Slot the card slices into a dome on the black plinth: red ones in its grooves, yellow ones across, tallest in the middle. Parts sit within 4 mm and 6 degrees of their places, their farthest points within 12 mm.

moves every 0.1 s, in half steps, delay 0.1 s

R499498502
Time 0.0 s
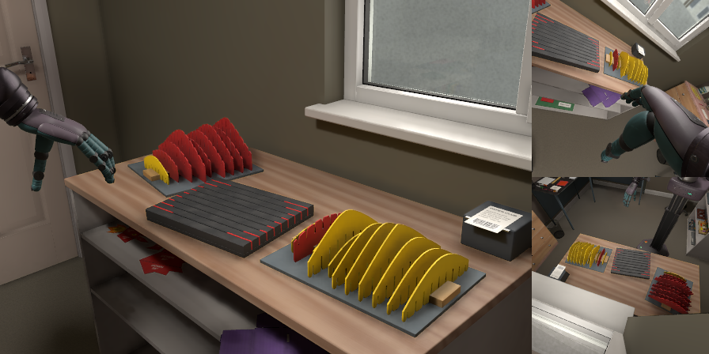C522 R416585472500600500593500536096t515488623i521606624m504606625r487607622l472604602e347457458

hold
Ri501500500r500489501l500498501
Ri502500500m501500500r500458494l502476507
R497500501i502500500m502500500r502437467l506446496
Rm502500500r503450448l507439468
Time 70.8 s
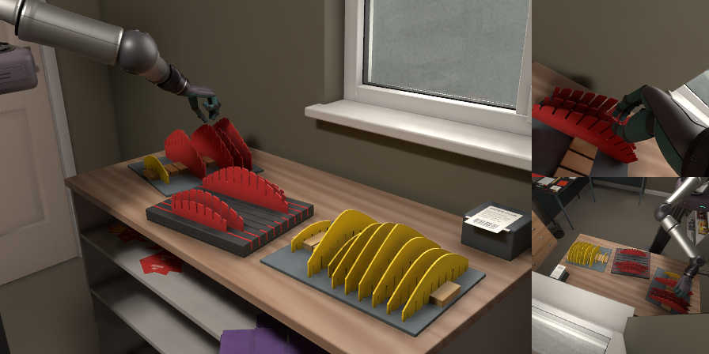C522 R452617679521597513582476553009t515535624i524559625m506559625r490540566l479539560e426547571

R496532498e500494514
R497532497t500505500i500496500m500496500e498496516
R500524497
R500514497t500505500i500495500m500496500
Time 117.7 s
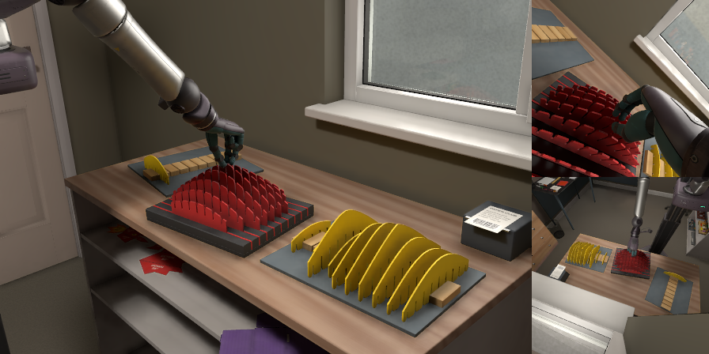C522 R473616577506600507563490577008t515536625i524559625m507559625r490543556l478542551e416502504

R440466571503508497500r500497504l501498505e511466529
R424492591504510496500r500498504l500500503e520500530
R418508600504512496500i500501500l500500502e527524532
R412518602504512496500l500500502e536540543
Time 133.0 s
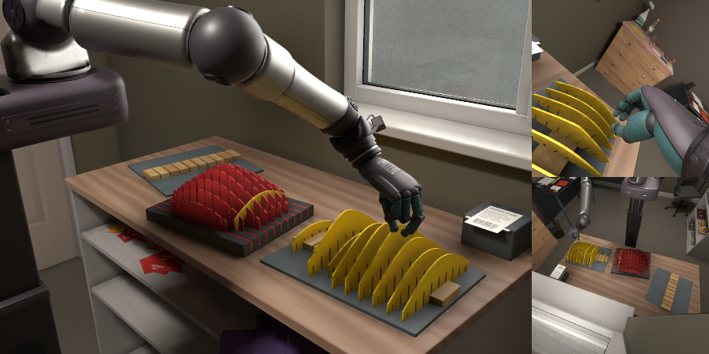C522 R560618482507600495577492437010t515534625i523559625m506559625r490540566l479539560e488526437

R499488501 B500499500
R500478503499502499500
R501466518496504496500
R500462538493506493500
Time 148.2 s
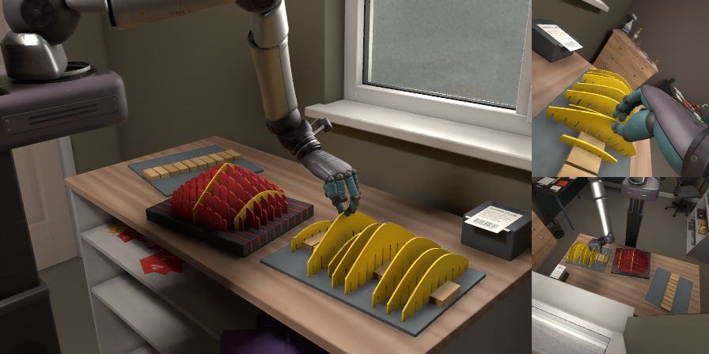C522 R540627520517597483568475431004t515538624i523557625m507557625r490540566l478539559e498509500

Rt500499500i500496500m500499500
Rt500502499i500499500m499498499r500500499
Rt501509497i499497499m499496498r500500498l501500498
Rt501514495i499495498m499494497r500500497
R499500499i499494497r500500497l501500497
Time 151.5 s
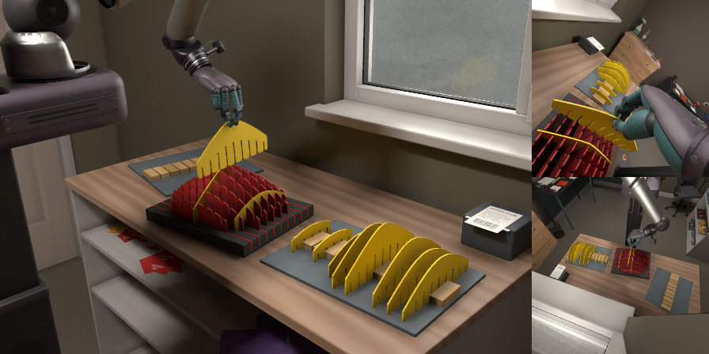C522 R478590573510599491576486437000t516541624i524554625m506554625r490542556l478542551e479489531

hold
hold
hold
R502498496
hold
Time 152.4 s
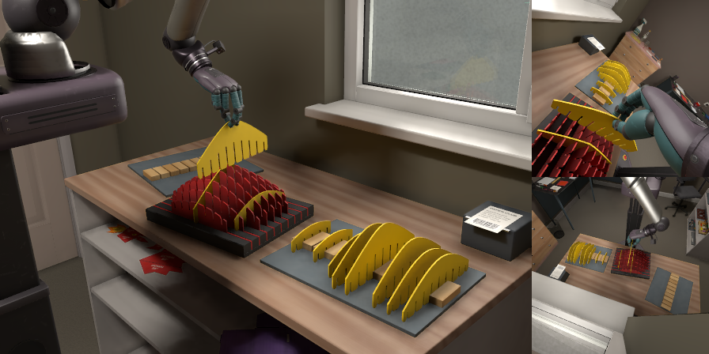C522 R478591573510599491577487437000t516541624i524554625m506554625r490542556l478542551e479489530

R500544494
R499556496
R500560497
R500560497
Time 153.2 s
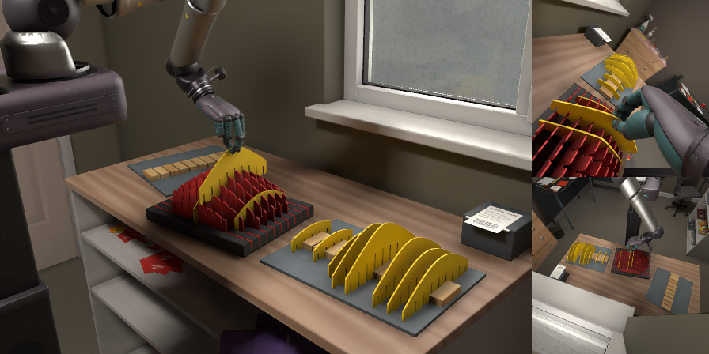C522 R478608573508599491578488439000t516541624i524554625m506554625r490542556l478542551e480500534

R499538496
R500536497
R500532497
R500520497
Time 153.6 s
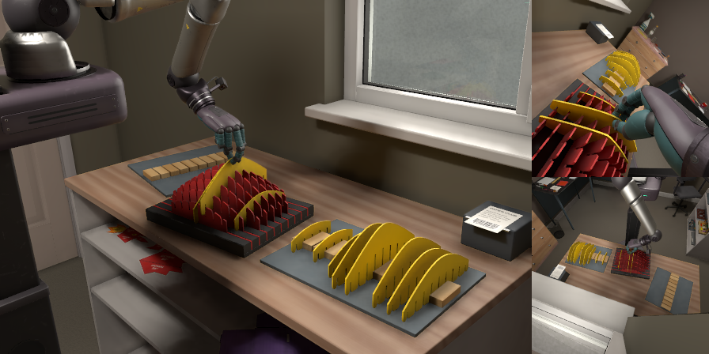C522 R478614572508599491578488438000t516541624i524554625m506554625r490542556l478542551e479504536

hold
Rt501513495i498493497m500494497r500501500
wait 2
Rt500507498i499496499m499497499
R500498497t500500501i501500500m499500500r500499500
R500494497t500498500i500502500m500502500e504506496
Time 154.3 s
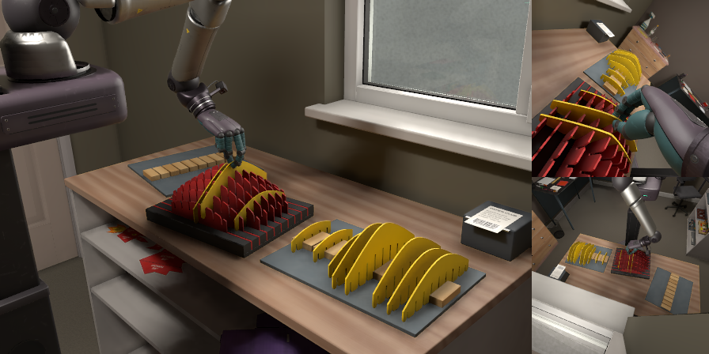C522 R478616572508599492578488438000t515540624i524554625m507554625r490543556l478542551e479506537

R500492497t500496500i500504500m500504500e504502496
R500482497
R500472494i500501500
R502470484503500500500t500498500i500501500m500502500r500499502l500499501
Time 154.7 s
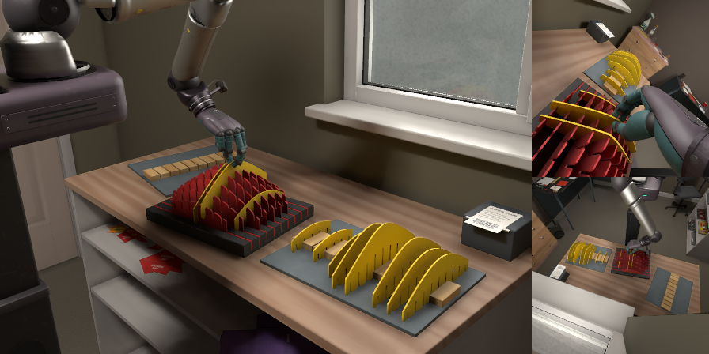C522 R478615572508599491578488439005t515537624i524558625m507557625r490542556l478542551e480506536

R504478475503502500500m500501500r500499506l501497503
R505494473504502499500r500499505l501498506
R505510479l500499504
R502524487501502499500r500500502l500500502
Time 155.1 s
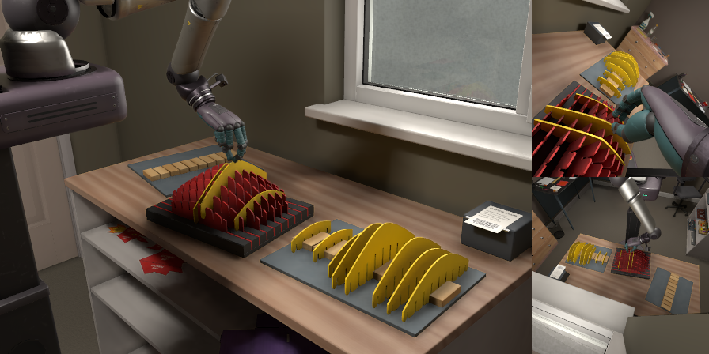C522 R478611570509599493578489438008t515535624i524558625m506559625r490541561l479540554e481502533

R500532494r500500502l500500502
R499534496
R500532497r500500502
Rr500500502l500500502
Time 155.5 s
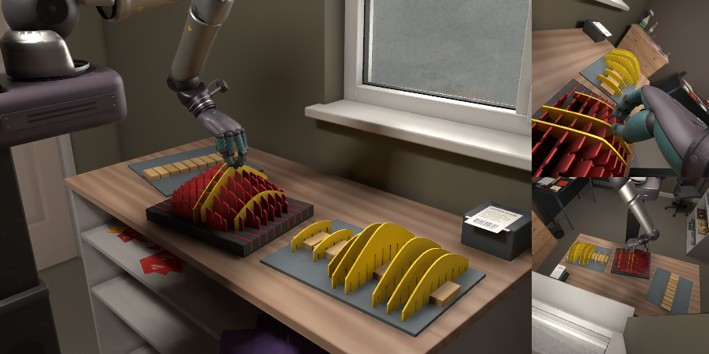C522 R478616569509599493577489437009t515535624i524558625m506559625r490541563l478540557e481505534

R500510497
Rt499500500r500500502
hold
Rl501499500
Rt499499500
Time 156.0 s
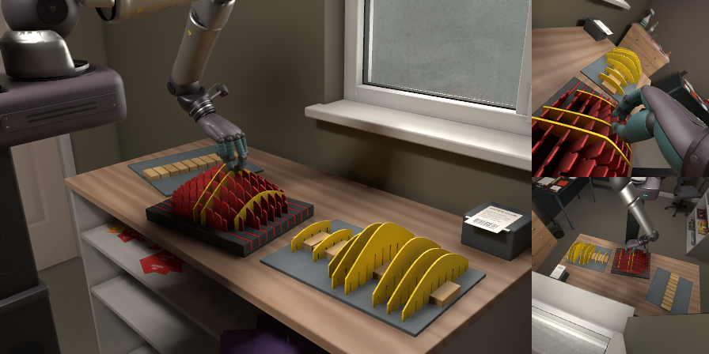C522 R478618569509599494577489437008t515535624i524558625m506559625r490540566l479539559e481507534

R503498494
R506482492
R519462479
R542440463499502499500t499500500
R567436440497502497500t500501500
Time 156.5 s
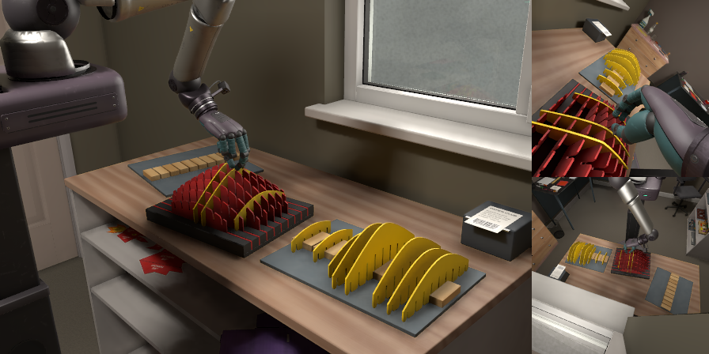C522 R480614567509599493577489437010t515534624i524558625m506559625r490540566l479539559e482505533

R590444423496504496500e535444423
R601460412496504496500e536454416
R606472408496504496500
R607480407496504496500
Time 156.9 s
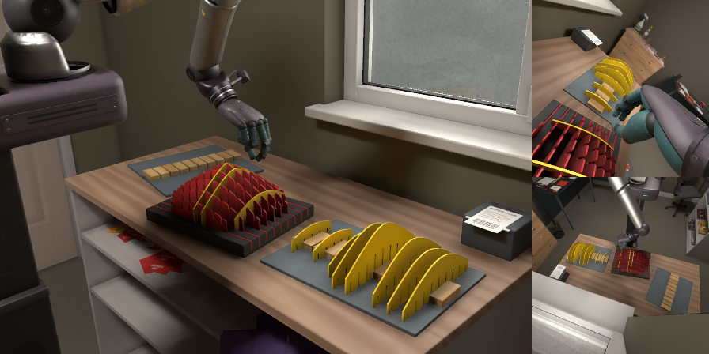C522 R495606555511599491575486436009t515535624i524558625m506559625r490540566l479539559e487495521

R609486405496504496500
R609492405496506496500
R610496407e519484427
R610500407496504496500e517494434
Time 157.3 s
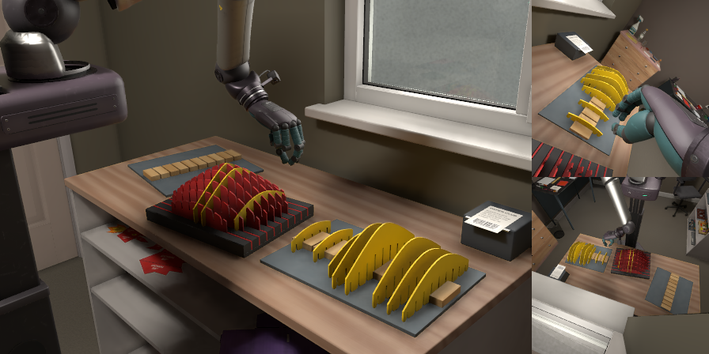C522 R514604539513599489573483434009t515535624i524558625m506559625r490540566l479539559e491489508

R610502407496504496500e517500434
R609506405496504496500
R607512407496506496500
R606520408496504496500
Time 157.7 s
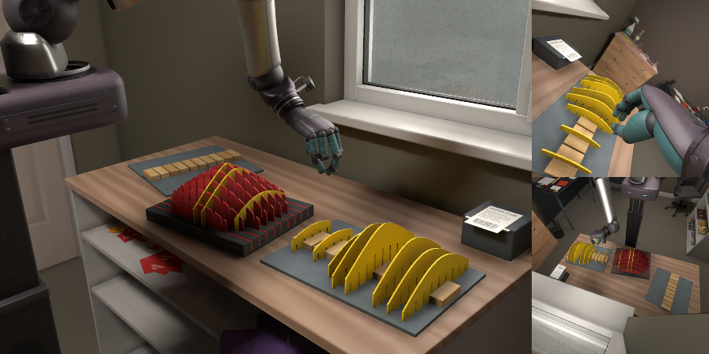C522 R532604524514598486571480433009t515535624i524558625m506559625r490540566l479539559e494488497

R604530409496504496500
R597546416497504494500
R585564427
R562572447499502496500e517578483
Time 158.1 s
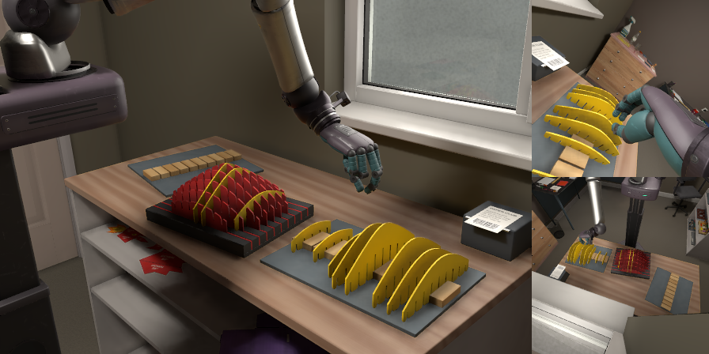C522 R550610509516597484569477431009t515535624i524558625m506559625r490540566l479539559e497493490

R535566467e513568493
R515546486
R502524496
hold
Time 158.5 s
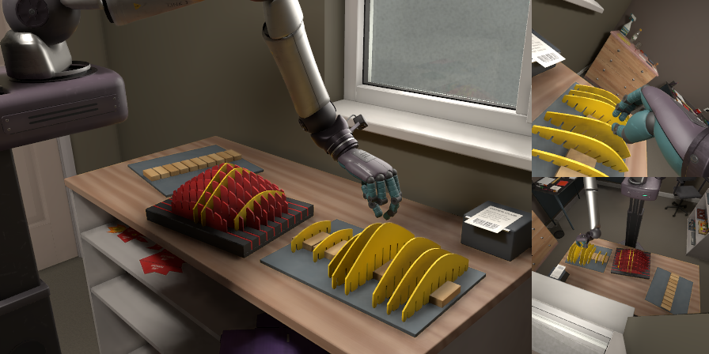C522 R557621503517597483568476431009t515535624i524558625m506559625r490540566l479539559e499504488

hold
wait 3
R496498501
hold
R496498501
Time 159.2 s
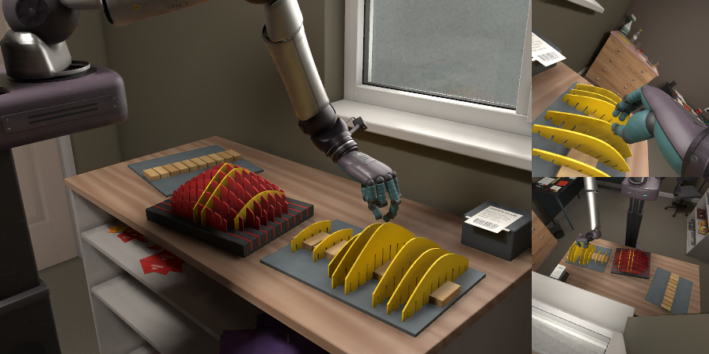C522 R556621504517597483568476431009t515535624i524558625m506559625r490540566l479539559e499505488

hold
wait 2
R499510499
R499522499
R497534497499500501500
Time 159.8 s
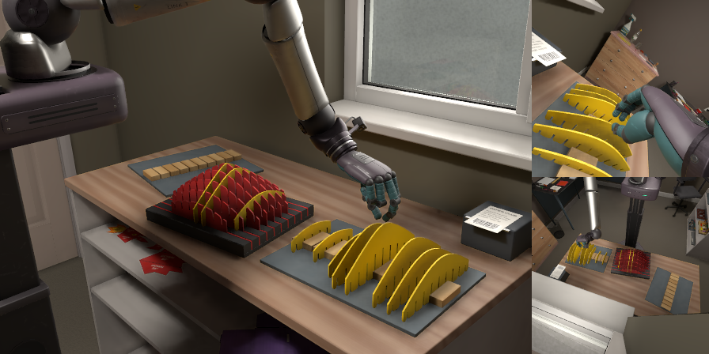C522 R556622504517597483568476431009t515535624i524558625m506559625r490540566l479539559e499505489

R499534499t500505500i500496500m500495500
R499524499
R497514500t500505500i500495500m500495500
Rt500505500i500495500m500495500
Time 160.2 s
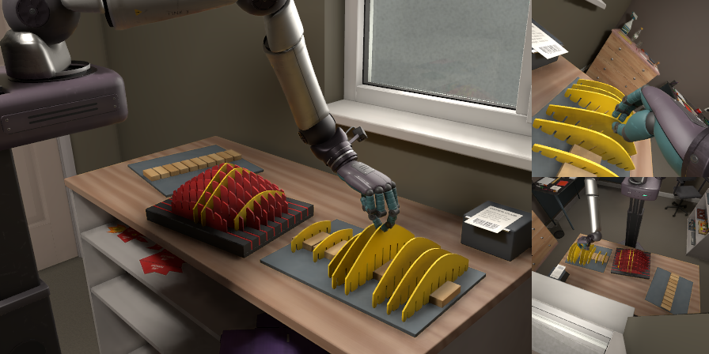C522 R556627504516597482569476431002t515538624i524556625m507555626r490540566l479539559e499510490

Rt500501500i500499500m500499500
Rt501506498i499498499m499497498r500500499
Rt502512495i498496497m499495496r500500497l500500498
Rt502514494i498494497m499493496
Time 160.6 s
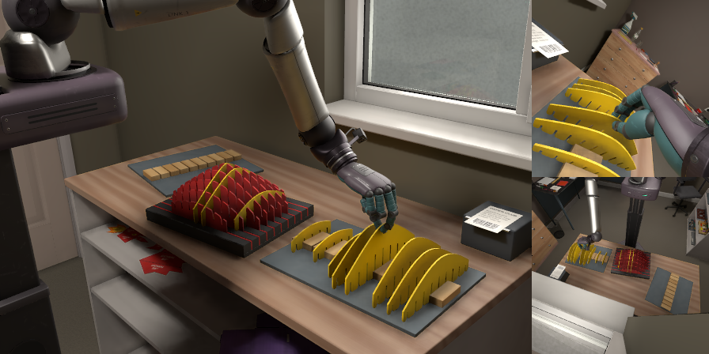C522 R556628504517597482568476431000t515539625i524554626m506554626r490540566l479539559e499510490

Ri498493497r500500497l501500497
R499492499m500492497r500500497
R499476499t501512496l501501497
R499448499m499492496r499500497
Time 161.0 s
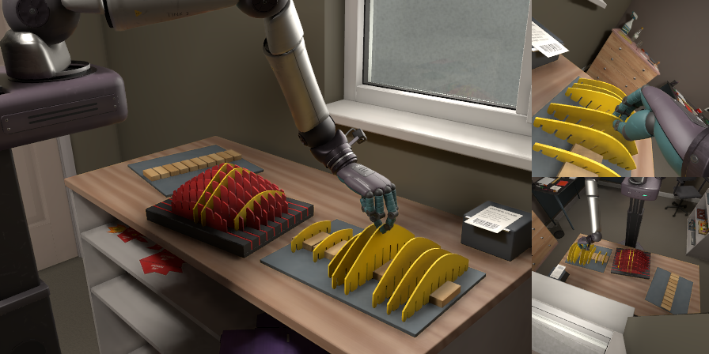C522 R556628504517597482569476431000t515541624i523554625m506554625r491540562l479539556e499510490

R497412500
R490386507r500500497l500500498
R478372518
R457380536501500501500e476402492
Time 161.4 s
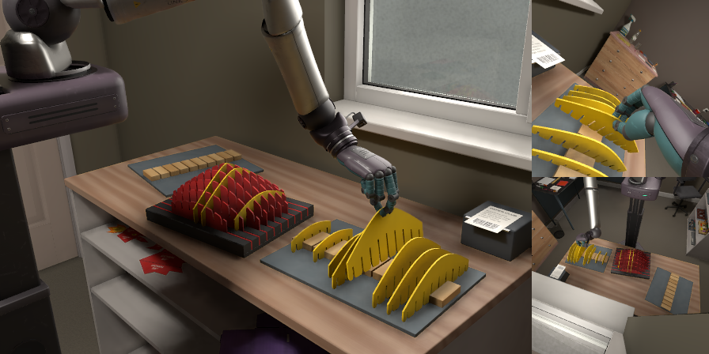C522 R556616504517597482568476431000t515540624i523554625m505553625r490540559l479540554e498500488

R432400556501498501500t501514495m500494497r500501498l500501499e474418505
R413426574503498503500
R400450584503496503500
R396464591503496503500t501513495r499501499l500501499
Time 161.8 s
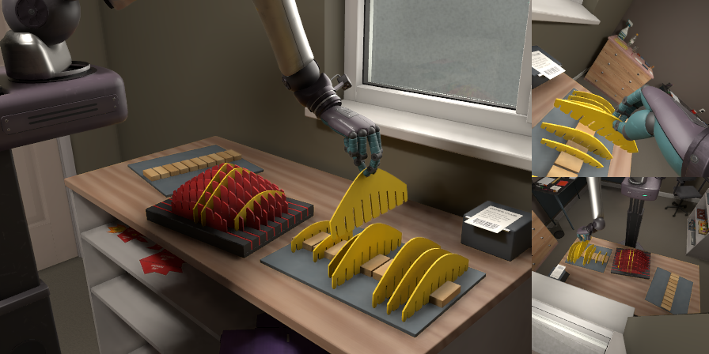C522 R547598512516597484569477432000t515540624i523554625m506553625r491541557l479540552e494485488

R391472592503496503500
R391474592
R391474592503496503500r500502499e483490555
R393474590e484496556
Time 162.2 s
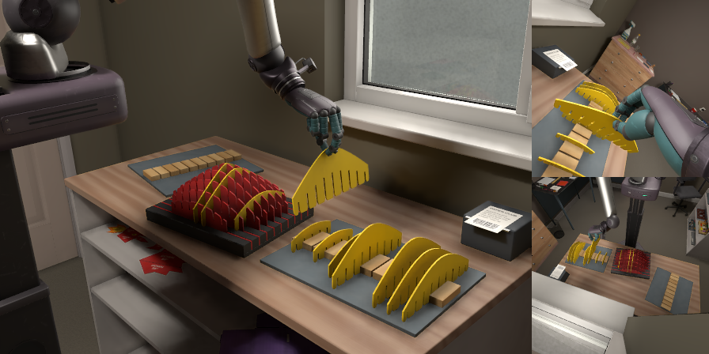C522 R529593527515598485571479433000t515540624i523554625m506553625r490542556l478541551e491480497

R393474590501496504500
R393476590501496504500
R391476592504496504500
R391474592
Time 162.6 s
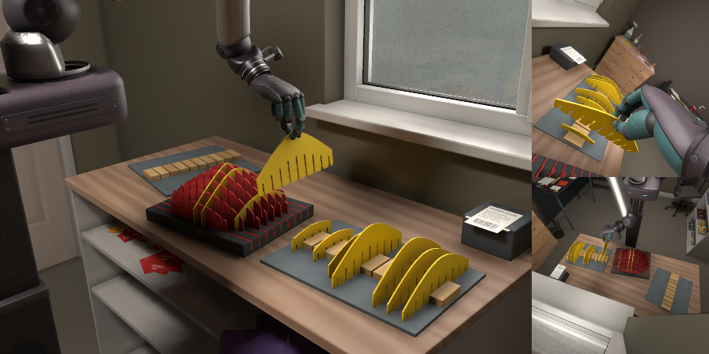C522 R511589543514598487573481434000t515540624i523554625m506553625r490543556l478541551e488479507

R393474590503498503500
R393474590503498503500e468508568
R393474590503496503500e467514570
R393478590503496503500
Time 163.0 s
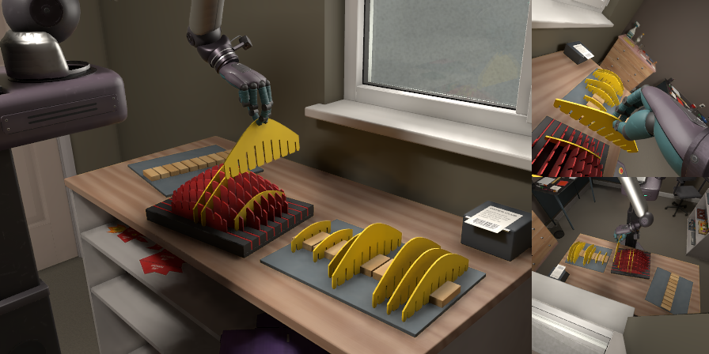C522 R493585559513599489574483435000t515540624i523554625m506553625r490543556l478541551e482479519

R393482590503496503500
R400498584503496503500
R415520570503498503500
R438538551503498503500
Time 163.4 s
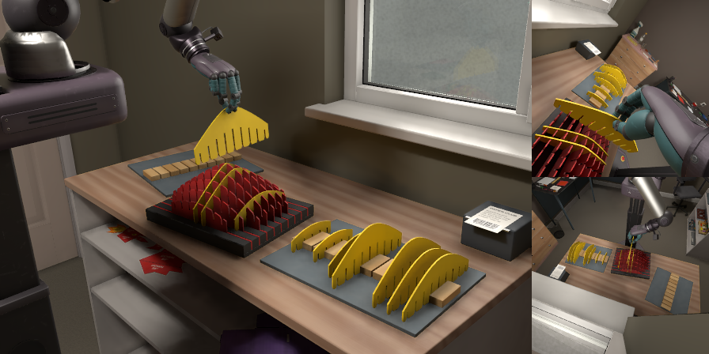C522 R475582575512599490576485436000t515540624i523554625m506553625r490543556l478541551e475482531

R465546527
R484538509
hold
hold
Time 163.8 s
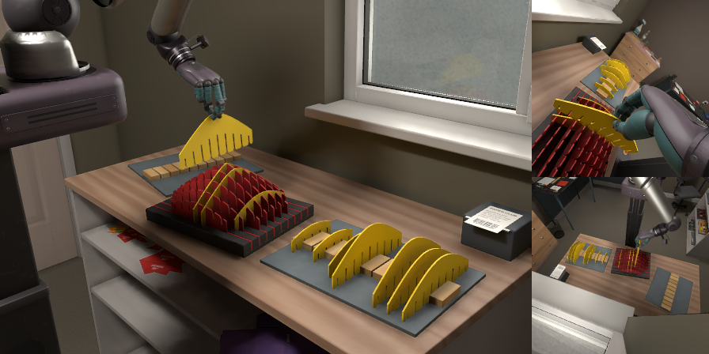C522 R467589582511599491576486437000t515540624i523554625m506553625r490543556l478541551e471489539

R500500497
Rt500513495i499494498
hold
hold
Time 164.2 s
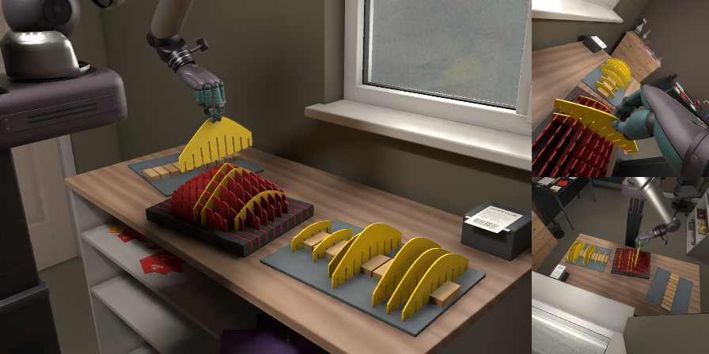C522 R467590582510599491576486437000t514540624i523554625m506553625r490543556l478541551e471489540

hold
R502498496
R503498494
hold
hold
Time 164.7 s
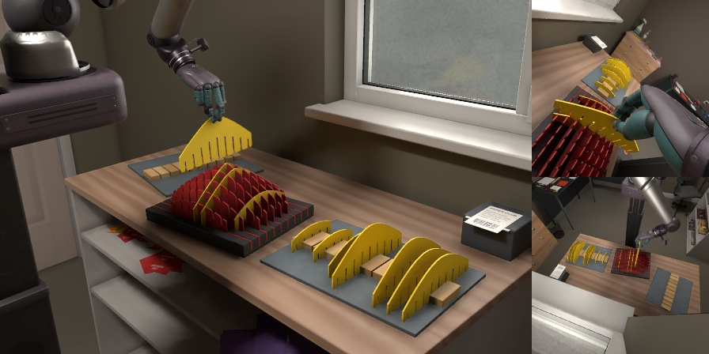C522 R467590582510599491576487437000t514540624i523554625m506553625r490543556l478541551e471489540

hold
hold
R499504496501498501500
R500512494503496503500
R500524494504494504500
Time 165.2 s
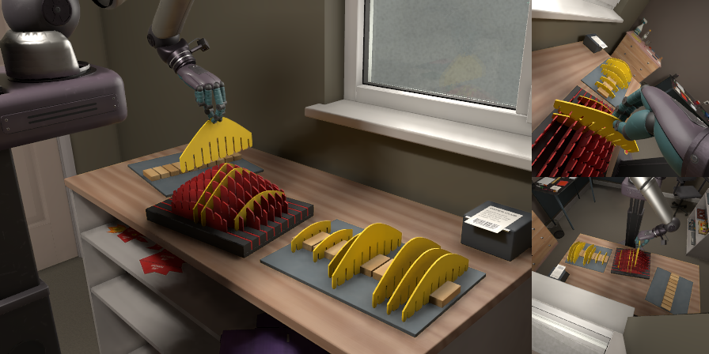C522 R467590582510599492577487437000t514540624i523554625m506553625r490543556l478541551e472489539

R502532493504494504500
R500544494
R500554497
R499560499
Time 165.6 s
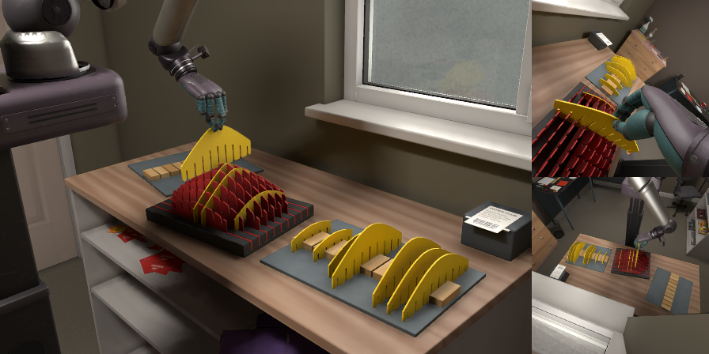C522 R467596581508599494579490439000t514540624i523554625m506553625r490543556l478541551e473491539

R500562497
R500556497e501548513
R500548497
R499542496
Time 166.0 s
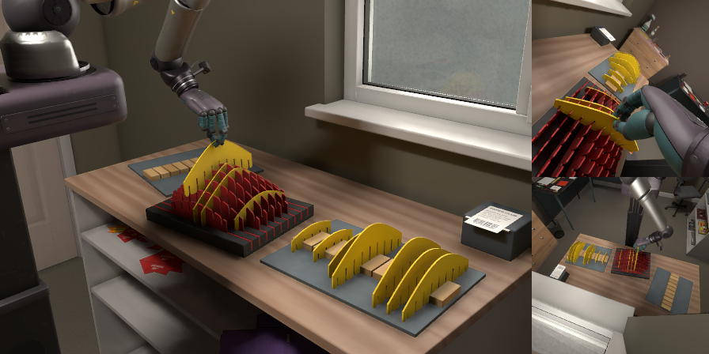C522 R467606581508599494579490439000t514540624i523554625m506553625r490543556l478541551e472498542

R499538496
R500538497
R500538497
R500534497
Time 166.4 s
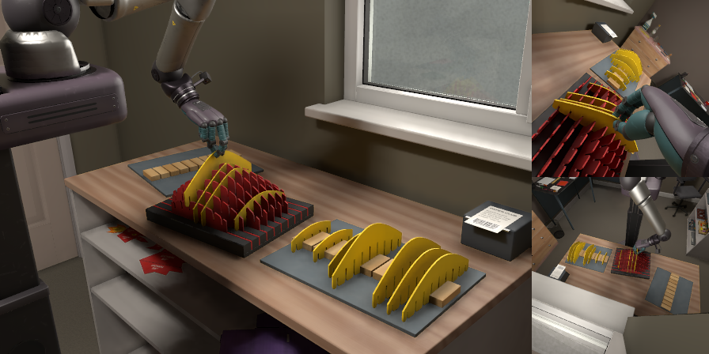C522 R467613581508599494579490439000t514540624i523554625m506553625r490543556l478541551e472504543

R500528497
R500518497
hold
hold
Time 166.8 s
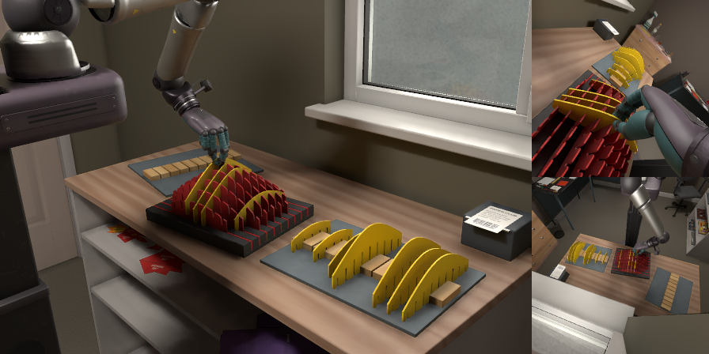C522 R467617581508599494579490439000t514540624i523554625m506553625r490543556l478541551e472508544

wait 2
Rt500506498i500497499m500497499
R500498497t499500500i500499500m500499500
R500494497t500498500i500502500m500502500
R500490497t500496500i500504500m500504500
R499482499
R499474499t500498500i500502500m500503500
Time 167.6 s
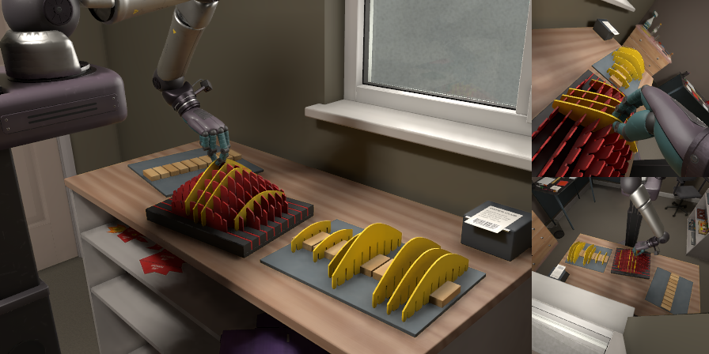C522 R467617581508599494579490439003t514538624i524556625m506556625r490543556l478541551e472507544

R493472501500502500500t501499500i500501500r500499502l501498503
R489476505501504501500t501499500r500498506l500498505
R486492508501506501500i500501500r500498504l500499504
R487508510r500498506l500500502
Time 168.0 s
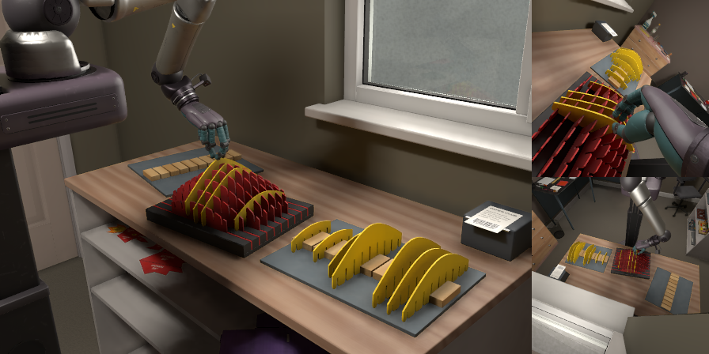C522 R467613582508600494578490439008t514536624i524558625m506558625r490542558l479540553e472505544

R491522505499504501500r500499505l500500502
R497528500
R500528497r500500502
R502526496m501501500r500500501l501500502
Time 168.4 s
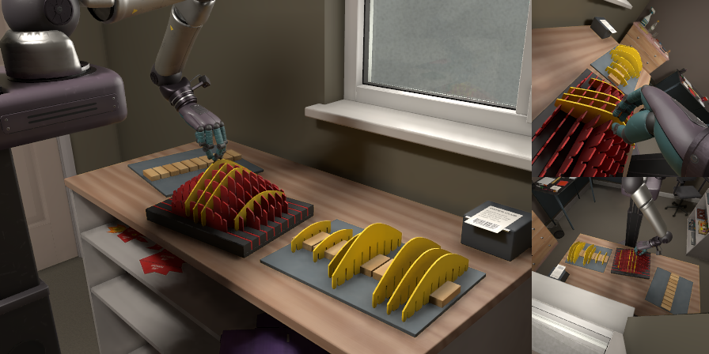C522 R465615583507600493577490437009t515535624i524559625m506558625r490540565l478540557e470507546

R500518497
hold
Ri500499500m500503501l500500501
hold
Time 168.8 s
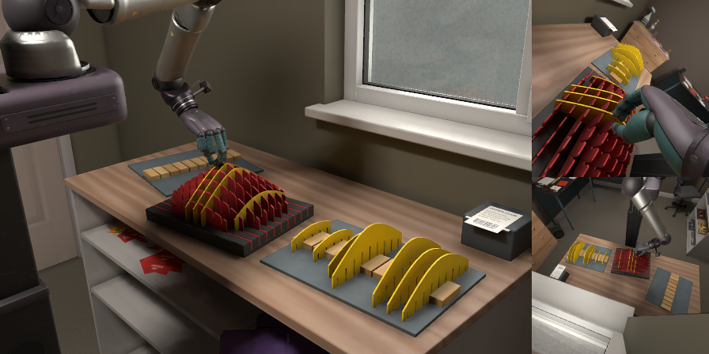C522 R465618583507600493577490437008t515535624i524559625m507557624r490540566l479539559e470510546

hold
R500490497m500503502
R503474494m500504502
R513444485
R528424474m500500501
R551426452500502497500m500498499
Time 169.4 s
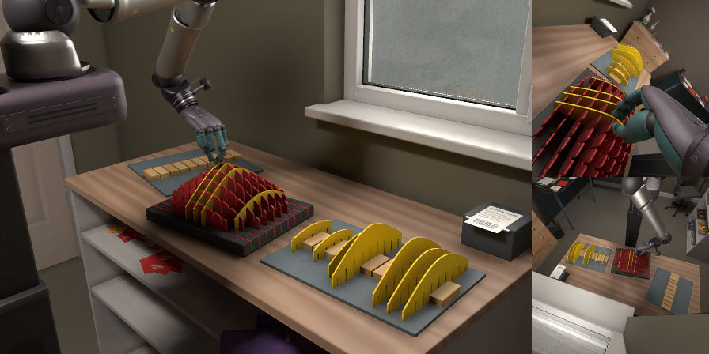C522 R466615583507600493577490437010t515535624i524559625m506561626r490540566l479539559e471507545

R573446434497502497500m500498499
R588472419496504496500e547464436
R599494412496504496500e549476432
R601506409496504496500e547484431
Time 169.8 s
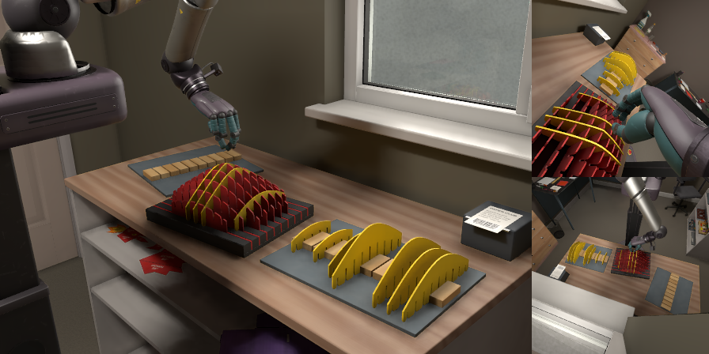C522 R476605574508599493576489436009t515535624i524559625m506559625r490540566l479539559e478496536

R603510408496504496500
R601512409496504496500
R601512409
R601512409496504496500
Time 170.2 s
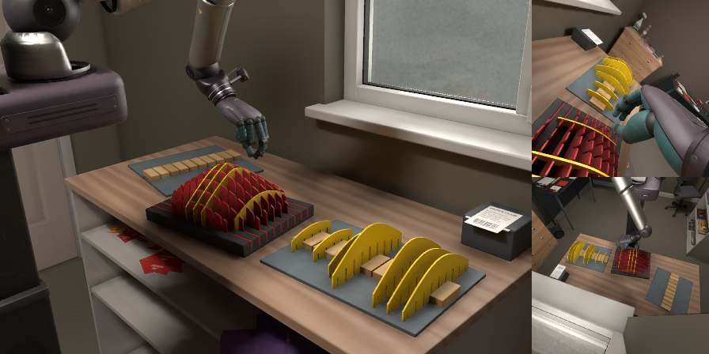C522 R494606559510599490574486435009t515535624i524559625m506559625r490540566l479539559e485494524

R601512409
R601512409497504494500e529500437
R601512409496504496500
R601512409496504496500
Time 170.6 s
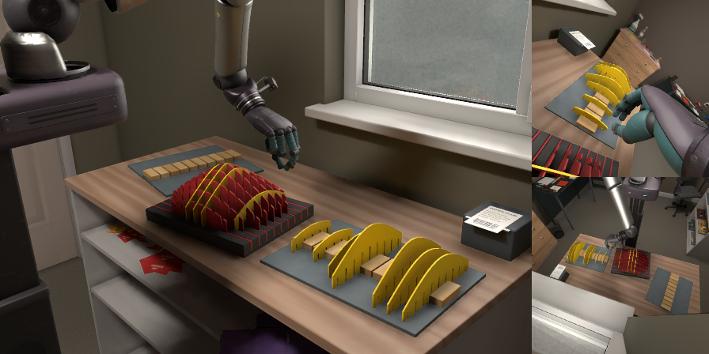C522 R511609544512599488573483433009t515535624i524559625m506559625r490540566l479539559e490492514

R601512409496502496500
R601512409497502494500
R601512409497504494500
R600516411497504494500
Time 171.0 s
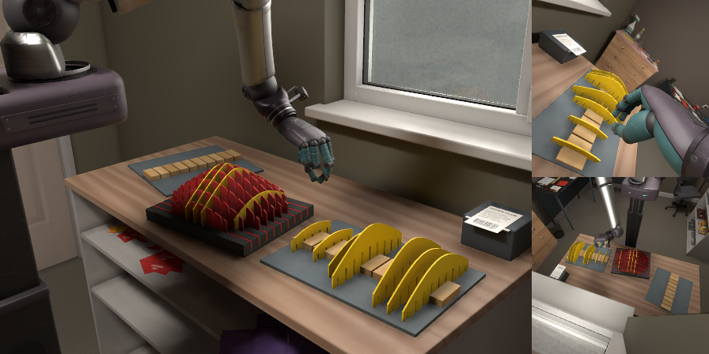C522 R528611529514598485571480432009t515535624i524559625m506559625r490540566l479539559e494493504

R597524414496504496500e517528454
R586542425e518548464
R567558440497502497500e516562479
R542560460e512560492
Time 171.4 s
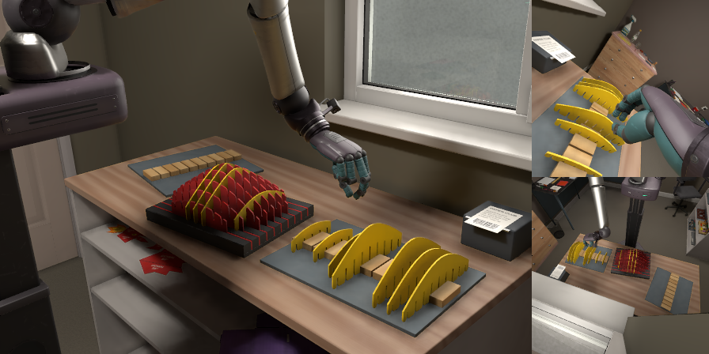C522 R545615514516597483569477431009t515535624i524559625m506559625r490540566l479539559e496497497

R520550481
R506530492
hold
hold
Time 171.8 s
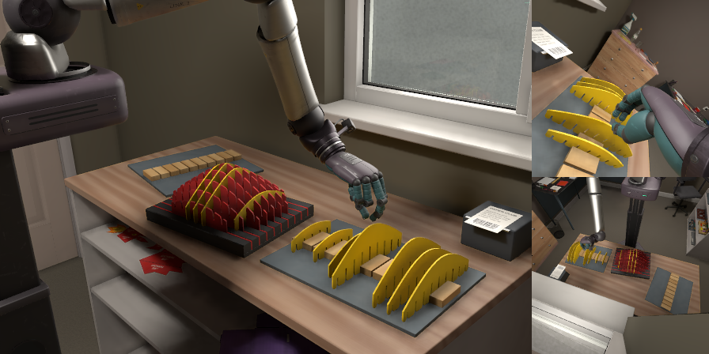C522 R551624509517597482568476431009t515535624i524559625m506559625r490540566l479539559e498506496

R497500500
hold
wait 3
R496498501
hold
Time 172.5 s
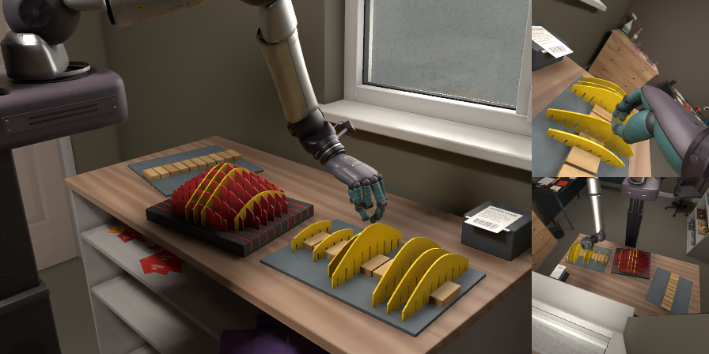C522 R551625509517597482568476431009t515535624i524559625m506559625r490540566l479539559e498506496

hold
hold
hold
R499510499
R499524499
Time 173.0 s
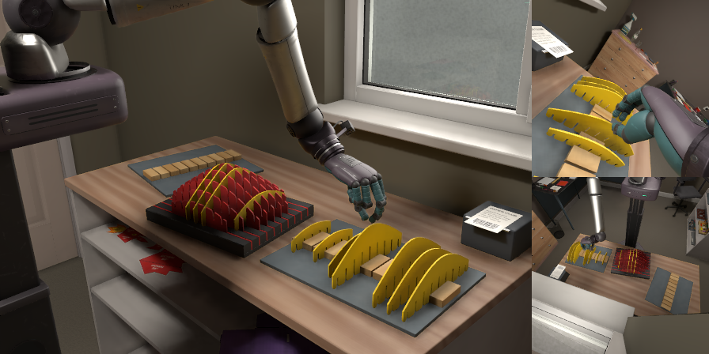C522 R551625509517597482568476431009t515535624i524559625m506559625r490540566l479539559e498506496

R499534499
R499534499t500504500i500495500m500495500
R499524499
R499514499t500504500i500495500m500495500
